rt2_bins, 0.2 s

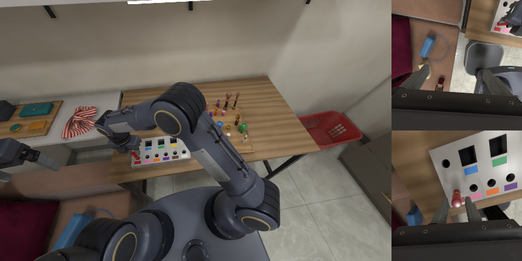R 395 193 94, 0 0 -100, -29 -96 0, 33. L 271 385 322, 0 0 -100, 0 -100 0, 110. Camera 41 -15 704, 55 -14 -83, -24 -97 0

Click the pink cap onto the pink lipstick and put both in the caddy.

0 135 107 152 127 124 127 178 128 128 128 128 128 128 0
